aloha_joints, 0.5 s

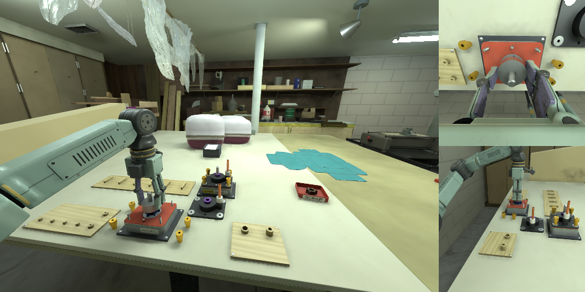R joints -55 118 69 90 60 108 -16, 690 19 85, 0 0 -100, -50 -87 0, 51. Torso joints 600. Base. Camera 243 -35 377, 89 -36 -28, -37 -93 0
[-0.960, 2.063, 1.204, 1.569, 1.049, 1.893, -0.271, 0.43, 0.600, 0.000, 0.000, 0.000]

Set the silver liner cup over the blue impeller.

[-0.958, 2.057, 1.210, 1.575, 1.053, 1.886, -0.273, 0.34, 0.600, 0.000, 0.000, 0.000]
